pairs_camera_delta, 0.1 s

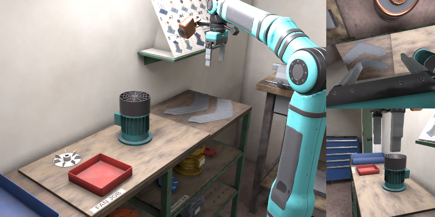R 216 -200 1388, -2 92 39, -57 31 -76, 110. Camera 654, 2 -92 -39

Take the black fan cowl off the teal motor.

position x=-34 y=+12 z=-47 rotation rx=+0.1 ry=-5.1 rz=-2.1
